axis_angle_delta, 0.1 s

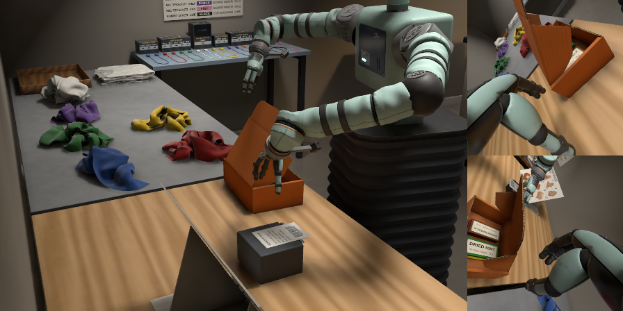R 437 -88 279, 24 4 -97, 45 88 15, 36, tips 13 15 105, 18 64 106, 3 64 105. L 472 293 131, 8 1 -100, -25 97 -1, 81, tips 13 10 103, 18 -88 105, 3 -90 105. Base. Camera 768 1468 686, -16 -92 -37, -98 18 -2

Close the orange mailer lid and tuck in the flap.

right position: -0.8 3.7 1.0; rotation: 0.31 -0.10 -0.95 10.8; thumb: 0.0 0.0 0.0; index: 0.0 0.0 0.0; middle: 0.0 0.0 0.0
left position: 3.1 -2.6 -0.7; rotation: -0.06 1.00 -0.01 2.5; gripper: 8.0; thumb: 0.0 0.0 0.0; index: 0.0 -0.2 -0.1; middle: 0.0 0.0 0.0
base: 0.0 0.0 0.0
